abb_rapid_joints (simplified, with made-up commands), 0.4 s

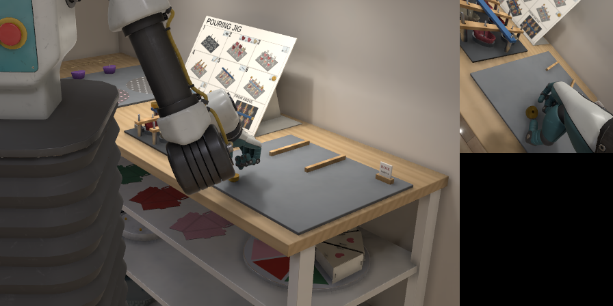R joints -21 23 110 -4 -60 47, 335 -383 825, 0 0 -100, 85 -53 0, 25, tips 16 19 106, 17 75 108, 6 43 74, -10 40 66, -21 39 59. Torso joints 438. Base. Camera -1043 -349 1447, 92 -1 -38, -1 -100 1
MoveAbsJ [-20.7,23.3,109.5,-4.5,-59.9,47.0], v10, fine, tool0;
g_MoveTo 24.5;
Set_thumb [16.2,19.4,106.3];
Set_index [16.6,74.6,107.6];
Set_middle [6.3,43.3,73.9];
Set_ring [-9.7,40.0,65.8];
Set_little [-20.9,39.1,59.3];
Set_torso [438.1];
Set_base [0.0,0.0,0.0];

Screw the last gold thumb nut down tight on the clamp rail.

MoveAbsJ [-19.9,21.7,106.5,-5.3,-57.3,45.9], v40, fine, tool0;
g_MoveTo 25.0;
Set_thumb [16.1,18.6,106.1];
Set_index [17.0,74.8,107.4];
Set_middle [6.3,43.1,73.9];
Set_ring [-9.8,40.0,65.1];
Set_little [-21.1,39.1,58.9];
Set_base [0.0,-0.1,0.0];
